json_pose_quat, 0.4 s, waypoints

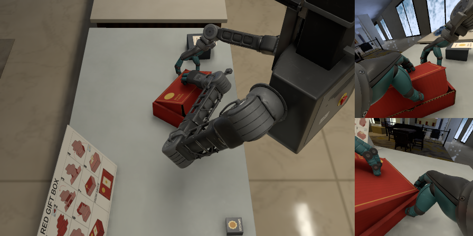R 606 -124 70, -28 32 -90, 74 67 0, 61, tips 15 9 124, 21 85 126, 4 84 126, -12 85 122. L 497 -58 129, 27 -27 -92, -96 -19 -23, 72, tips 15 -1 124, 21 -86 126, 4 -90 125, -12 -90 121. Base. Camera -315 910 1416, 44 -46 -77, -72 -70 1
{"right": {"position": [0.606, -0.124, 0.070], "rotation": [0.200, -0.395, -0.892, -0.091], "gripper": 0.061, "thumb": [0.015, 0.009, 0.124], "index": [0.021, 0.085, 0.126], "middle": [0.004, 0.084, 0.126], "ring": [-0.012, 0.085, 0.122]}, "left": {"position": [0.497, -0.058, 0.129], "rotation": [0.012, 0.745, -0.638, 0.194], "gripper": 0.072, "thumb": [0.015, -0.001, 0.124], "index": [0.021, -0.086, 0.126], "middle": [0.004, -0.090, 0.125], "ring": [-0.012, -0.090, 0.121]}, "base": [0.000, 0.000, 0.000]}

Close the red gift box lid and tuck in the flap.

{"right": {"position": [0.606, -0.123, 0.070], "gripper": 0.058, "thumb": [0.016, 0.011, 0.124], "index": [0.021, 0.083, 0.126], "middle": [0.004, 0.085, 0.126]}, "left": {"position": [0.488, -0.056, 0.112], "rotation": [0.092, 0.764, -0.629, 0.107], "gripper": 0.057, "thumb": [0.015, -0.013, 0.125], "index": [0.021, -0.083, 0.126], "middle": [0.004, -0.087, 0.126], "ring": [-0.012, -0.089, 0.121]}}
